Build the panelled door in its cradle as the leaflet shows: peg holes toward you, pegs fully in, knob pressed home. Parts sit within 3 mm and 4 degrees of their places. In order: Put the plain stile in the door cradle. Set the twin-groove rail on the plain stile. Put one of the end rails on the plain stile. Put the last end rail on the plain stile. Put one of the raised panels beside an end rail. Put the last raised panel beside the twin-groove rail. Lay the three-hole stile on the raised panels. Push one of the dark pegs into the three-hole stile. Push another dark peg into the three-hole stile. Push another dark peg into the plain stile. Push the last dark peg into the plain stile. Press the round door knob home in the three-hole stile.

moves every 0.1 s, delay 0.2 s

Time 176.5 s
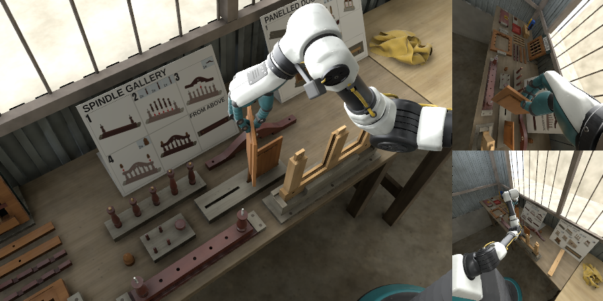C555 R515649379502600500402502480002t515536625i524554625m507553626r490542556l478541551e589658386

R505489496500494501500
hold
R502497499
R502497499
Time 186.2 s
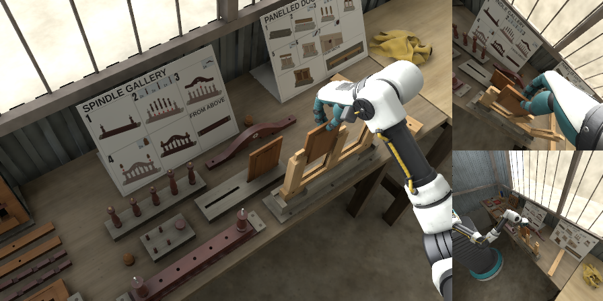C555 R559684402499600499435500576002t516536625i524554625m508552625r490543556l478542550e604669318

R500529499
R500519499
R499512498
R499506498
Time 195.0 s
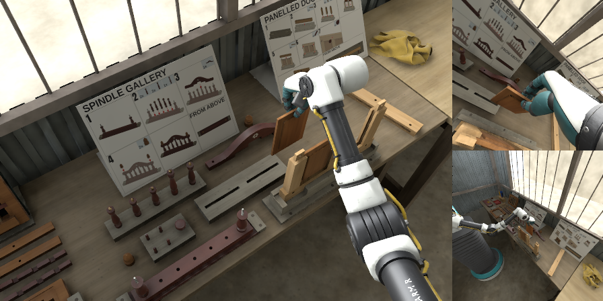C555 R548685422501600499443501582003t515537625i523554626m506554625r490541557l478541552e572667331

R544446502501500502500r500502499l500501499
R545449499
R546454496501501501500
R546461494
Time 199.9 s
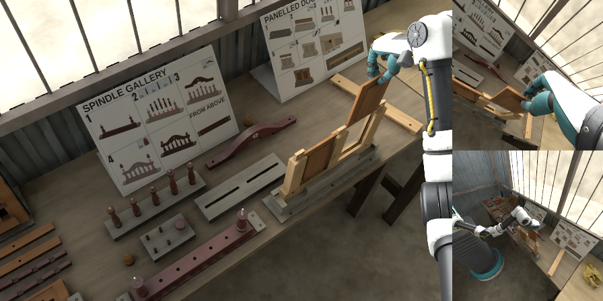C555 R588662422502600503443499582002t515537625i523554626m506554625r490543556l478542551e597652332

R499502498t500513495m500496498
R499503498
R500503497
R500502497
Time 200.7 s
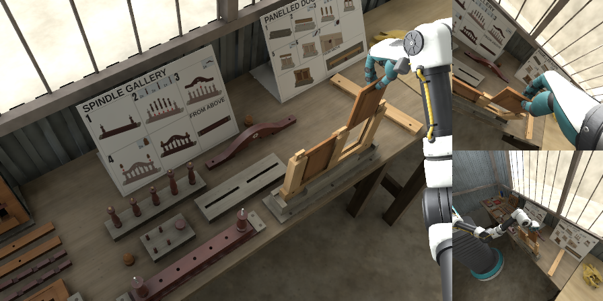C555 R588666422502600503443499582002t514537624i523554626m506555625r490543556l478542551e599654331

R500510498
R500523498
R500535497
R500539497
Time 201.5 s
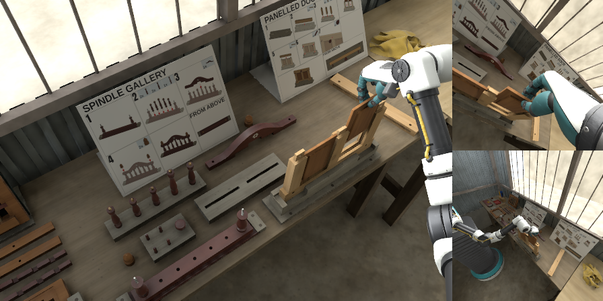C555 R588686422502600503443499582002t514537624i523554626m506555625r490543556l478542551e603663325

R500520498t502513496m500495498
R500512498
R499506498
R499502498
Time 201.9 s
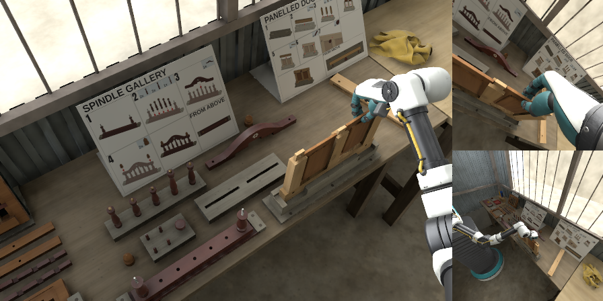C555 R588698422502600502443499582003t514537624i523554626m506555625r490543556l478542551e604666323

R499500498
hold
hold
R500497498
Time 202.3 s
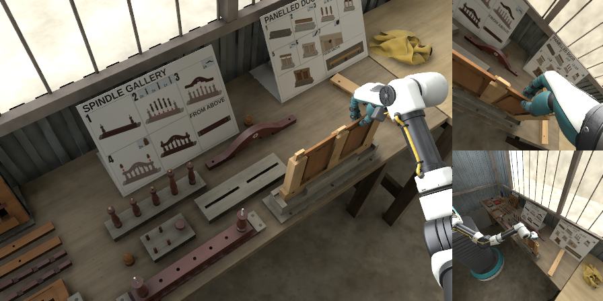C555 R587700422502600503443499582003t515537624i523554626m506554625r490543556l478542551e603667323

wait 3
Rt501510497i499494498m500496498
Rt500503499i500498499m500499499
Rt500499500i500501500m500501500
Rt500497500i500503500m500503500
Rt500495500i500505500m500505500
Rt500483500i500519500m500517500r500498504l501498502
Rt500474499i500528499m500527500r500499504l500499503
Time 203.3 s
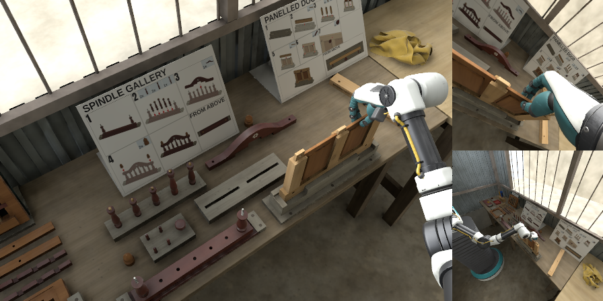C555 R587700422502600503443499582009t515534624i524557626m507557625r490543556l478542551e603667323

Rt500473500i499526500m500530500r500498507l500499504
Ri500520500l500499503
Ri500510500r500500504l501497504
Rr500500502l501498503
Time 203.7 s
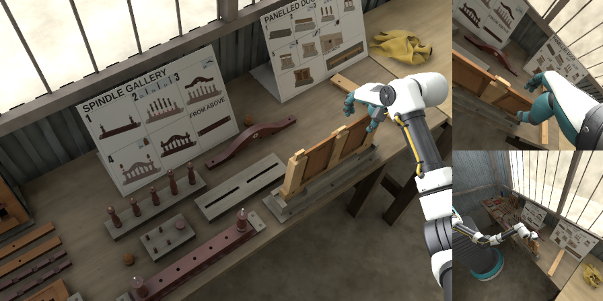C555 R588700422502600503443499582067t515506625i523586626m507588625r490541562l478541555e603667323

Rr500500502l501500504
Rl500500502
Rr500500502
R500497498l500500501
R500488498500501500500
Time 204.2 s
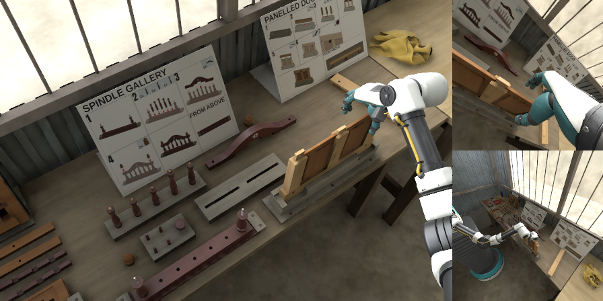C555 R588700422502600503443499582073t515503625i524591626m507591625r490541565l479539559e603667323

R501476497500503500500
R504465496500507500500r500499500
R508460494499513500500
R513463491499521499500
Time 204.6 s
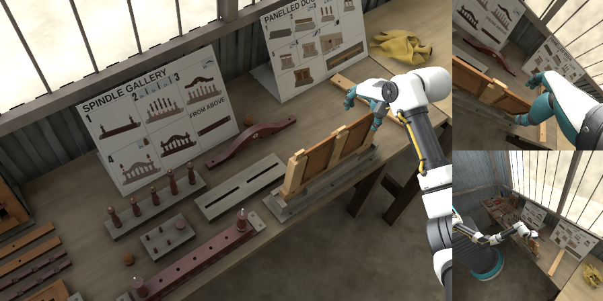C555 R588692421502600502447499585073t515503625i524591626m507591625r490541566l479539560e605665323

R517470488498526499500
R517478487499526499500
R514483488499524500500
R510489490500518500500
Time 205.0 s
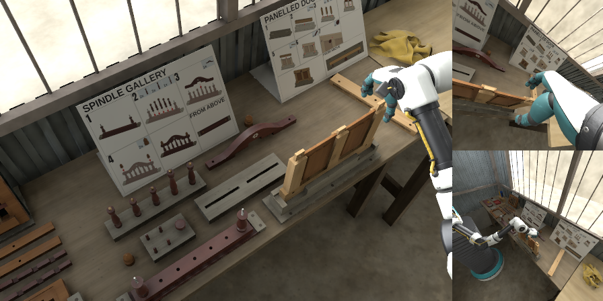C555 R595680418504600500477501597073t515503625i524591626m507591625r490540566l479539560e611662321

R506492493500512500500
R502496496500506500500
R500497498
hold
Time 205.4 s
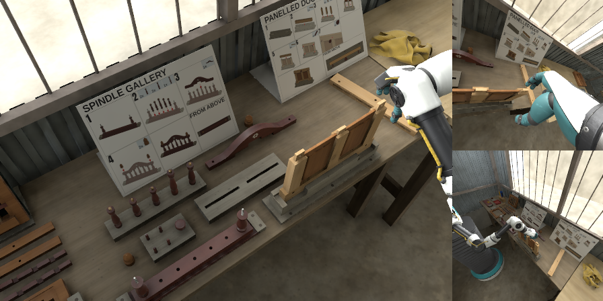C555 R598677415503600499496501600073t515503625i524591626m507591625r490540566l479539560e614661319

hold
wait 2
B499498502
B499494504
B498490507
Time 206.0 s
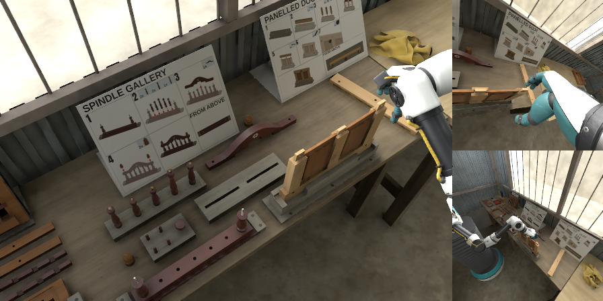C555 R598677415504600499496501600073t515503625i524591626m507591625r490540566l479539560e614661320

B496486510
B495482513
B495478516
B494475519
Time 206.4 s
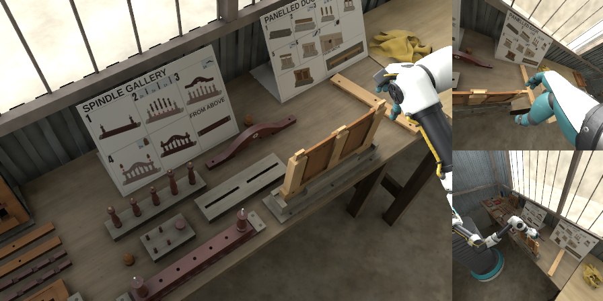C555 R598677419504600499494501600073t515503625i524591626m507591625r490540566l479539560e617661324

B493471521
B492468523
B491466526
B491463528
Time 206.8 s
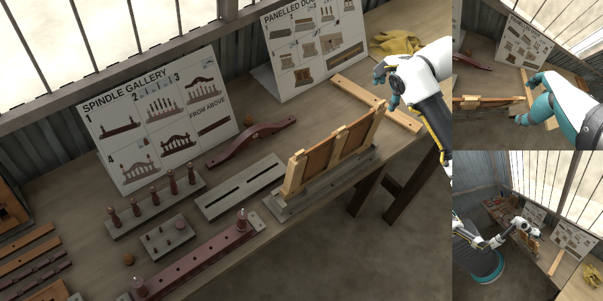C555 R598677426504600499488501599073t515503625i524591626m507591625r490540566l479539560e623661334

B491461529
B490459529
B490458531
B490457531
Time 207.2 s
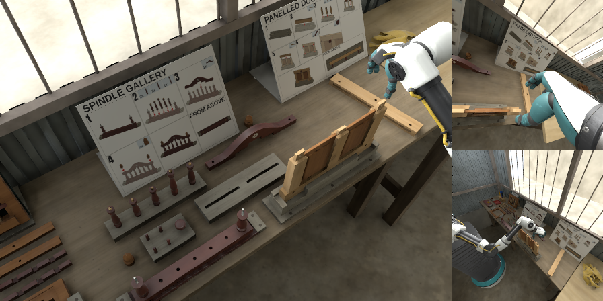C555 R596677437504600499480501598073t515503625i524591626m507591625r490540566l479539560e629661347

B490456532
B489456533
B489456532
B490458531
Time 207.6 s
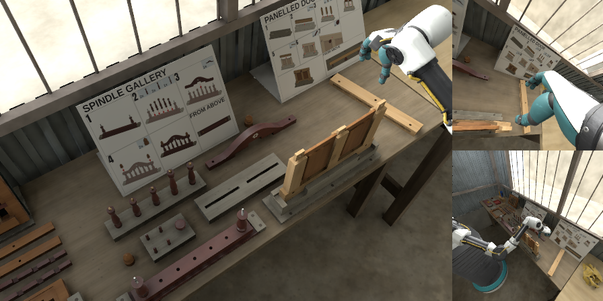C555 R594677449504600500470501595073t515503625i524591626m507591625r490540566l479539560e636661363

B491459530
B491460529
B491461528
B491464527
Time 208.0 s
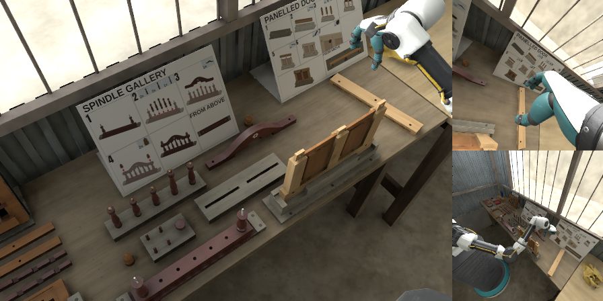C555 R591677461504600500462501592073t515503625i524591626m507591625r490540566l479539560e640661379

B492467525
B492469523
B493473520
B494476517
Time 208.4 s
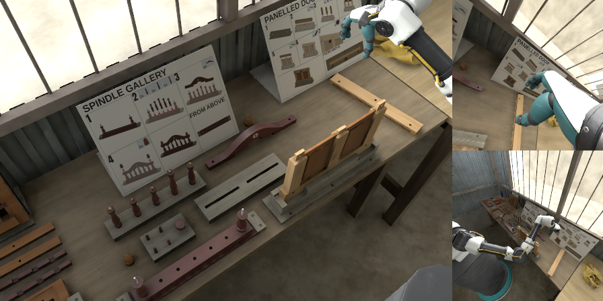C555 R587677471504600500454501589073t515503625i524591626m507591625r490540566l479539560e642661392

B495480514
B496484512
B497488510
B498491507
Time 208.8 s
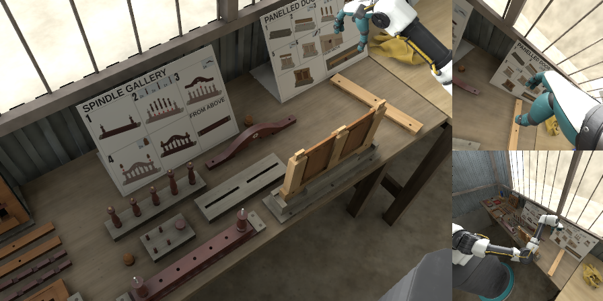C555 R584677477504600501450501587073t515503625i524591626m507591625r490540566l479539560e644661400

hold
hold
hold
hold
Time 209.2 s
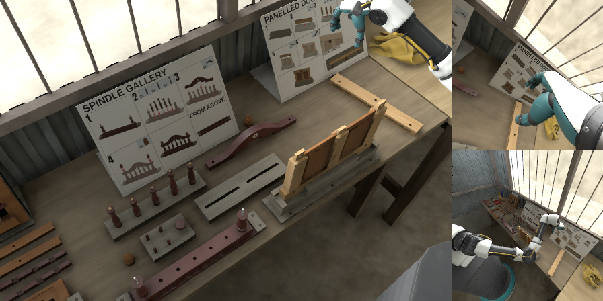C555 R583677479504600501449501586073t515503625i524591626m507591625r490540566l479539560e644661403

hold
R502501500500501500500
R509510503498507500500
R518520505497515500500
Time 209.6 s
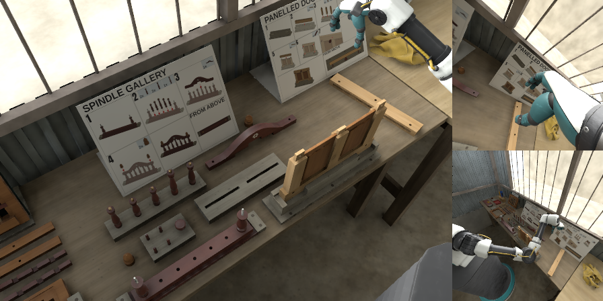C555 R583677478504600501449501586073t515503625i524591626m507591625r490540566l479539560e644661402

R526531508496522499500
R531538509495526499500
R534543508495528500500
R537544507496529500500
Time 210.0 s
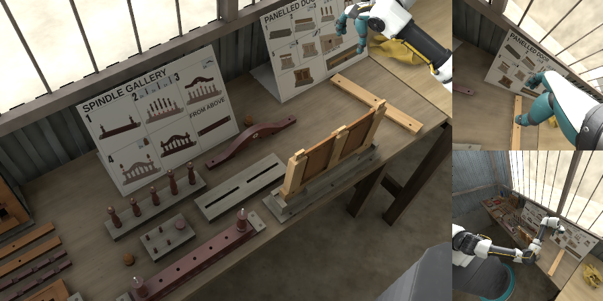C555 R591687481504600495470506595073t515503625i524591626m507591625r490540566l479539560e647664401

R539545505497530499500
R540545503498530499500
R540545500500530500500
R541545498501529500500
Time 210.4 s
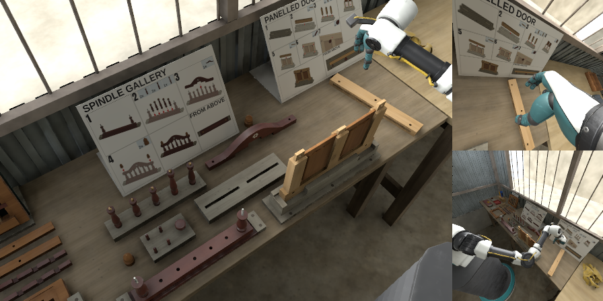C555 R606706484500599488511512599073t515503625i524591626m507591625r490540566l479539560e650668398

R540545494501528500500
R538543492501526499500
R532539489502523499500
R524533488503519499500
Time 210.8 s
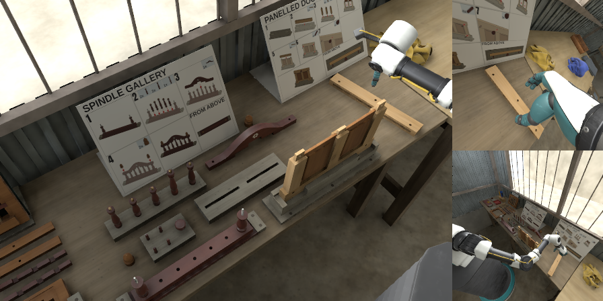C555 R622725484495599489549512587073t515503625i524591626m507591625r490540566l479539560e653673395

R516525489503514499500
R509516491502509499500
R504507494501505499500
R501501497
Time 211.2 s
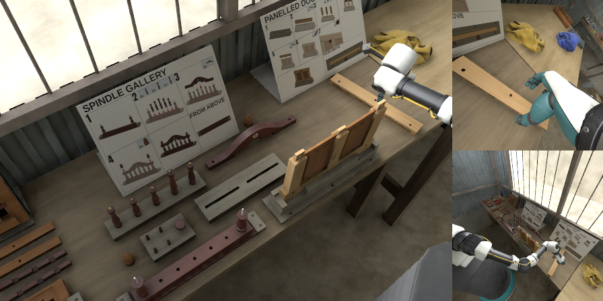C555 R631739480494600494569508572073t515503625i524591626m507591625r490540566l479539560e653678391

hold
hold
hold
hold
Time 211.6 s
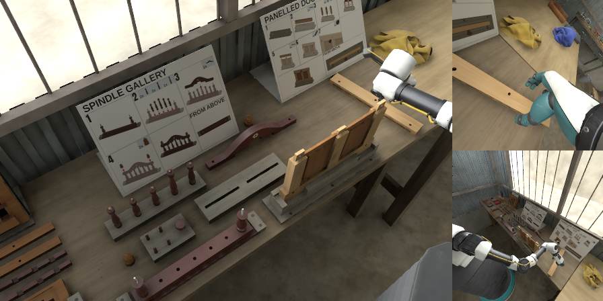C555 R632740480495600495571508570073t515503625i524591626m507591625r490540566l479539560e653678391

hold
hold
hold
R499498499
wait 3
R501510499t500504500i500496500m500495500
R501521499
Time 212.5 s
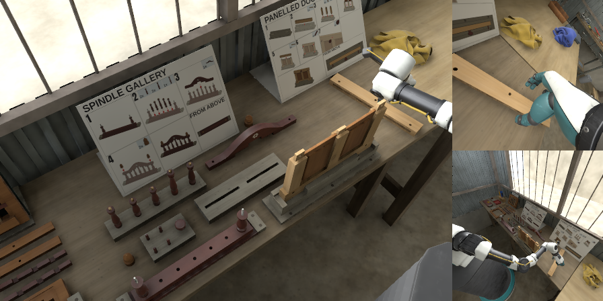C555 R632740480495600495571508570073t515503625i524591626m507591625r490540566l479539560e652679391

R500527499501499500500i500496500m500495500
R500524500501499499500t500504500i500496500m500495500
R500518499t500504500i500496500m500495500
R500509498i500496500m500495500
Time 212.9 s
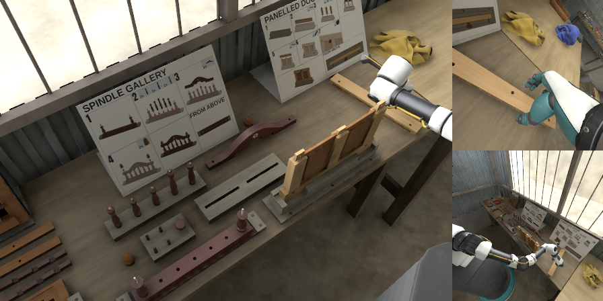C555 R632749480495600495570507571065t515506625i524587626m507586625r490540566l479539560e645683389

R500502498t500504500i500496500m500495500
Rt500504500i500495500m500495500
Rt500504500i500495500m500495500
Rt500504500i500495500m500495500
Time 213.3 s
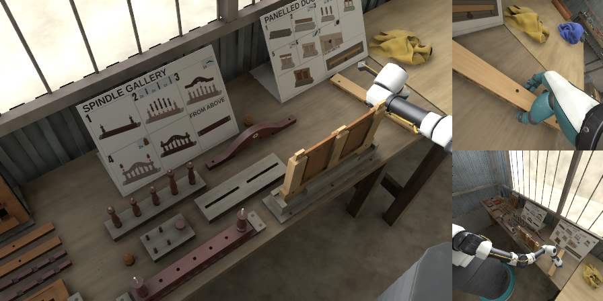C555 R632753480496600495570507571055t515511625i524582626m507580625r490540566l479539560e642683389

Rt500504500i500495500m500495500
Rt500504500i500495500m500495500
Rt500504500i500494500m499500500
R500498498t500500499i500494500m500501500
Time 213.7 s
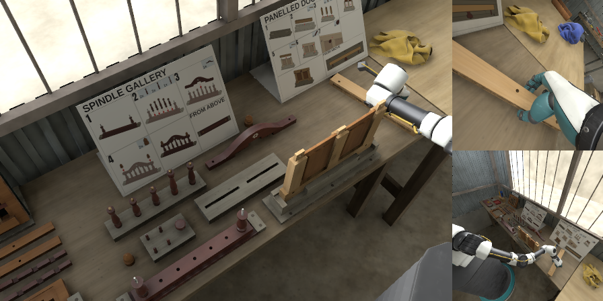C555 R632753480496600495570507571045t515515625i524576626m507574625r490540566l479539560e642683389

Rt501506499i500497499m500497499
Rt501519497i499491498m500490498r500501498l500500498
Rt503532492i498486496m499484495r500500497l501500497
R500493498t503535490i498483496m499484495
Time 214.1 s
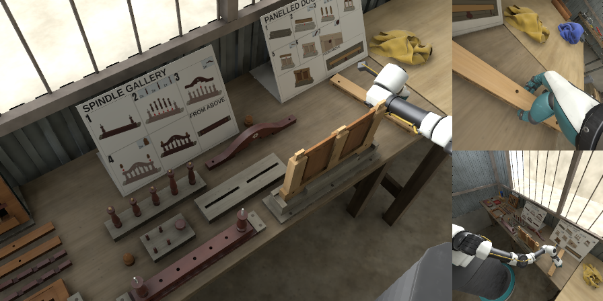C555 R632753480496600495570507571041t515517624i524573625m506573625r490540566l479539560e642684389

R501485498t503535489i498482495m499483494r500500497l501501497
R504474500502501500500r500500497
R509464503504502498500l500500498
R519461505508504495500r500500497l500500498
